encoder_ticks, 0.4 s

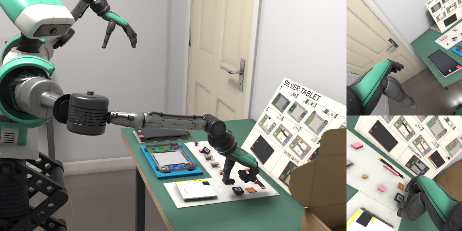R joints 110 68 -111 73 94 -44 5, 623 -475 883, -1 0 -100, 100 0 -1, 16, tips 17 25 107, 17 69 108, 6 43 74, -10 40 66, -21 39 60. L joints 116 65 -58 125 -90 105 -122, 400 207 1167, 0 0 -100, -100 0 0, 96, tips 15 12 123, 21 -106 124, 4 -106 125, -13 -107 122, -28 -104 102. Torso joints 205. Base. Camera 83 -1512 1494, 29 90 -33, 96 -29 3
3296,2818,788,2874,3116,1549,2108,16,17,25,107,17,69,108,6,43,74,-10,40,66,-21,39,60,3371,2788,1386,3475,1029,3248,661,96,15,12,123,21,-106,124,4,-106,125,-13,-107,122,-28,-104,102,205,0,0,2048

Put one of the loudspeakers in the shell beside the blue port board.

3291,2819,789,2875,3115,1558,2109,16,17,25,107,16,69,108,6,43,74,-10,40,65,-21,39,59,3371,2788,1385,3476,1029,3248,661,96,15,12,123,21,-106,124,4,-106,125,-13,-107,122,-28,-104,102,205,0,0,2048
